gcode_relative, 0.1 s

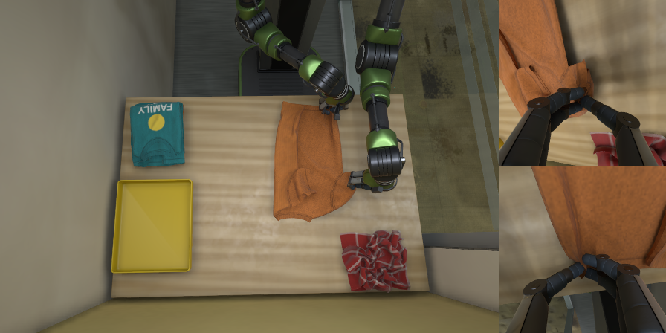R 405 106 22, 0 0 -100, -8 -100 0, 0, tips 0 -7 141, 12 8 144, -12 9 144. L 691 156 80, -2 -26 -96, 34 90 -25, 0, tips 0 5 142, 12 -7 144, -12 -7 144. Base. Camera 859 -204 1093, -22 1 -97, 1 100 1

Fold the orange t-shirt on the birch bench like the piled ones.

T1 G91 G1 X0.6 Y-1.5 Z2.4
T2 G91 G1 X-0.3 Y-4.3 Z4.8 A0.1 B0.2 C0.5 S0.0
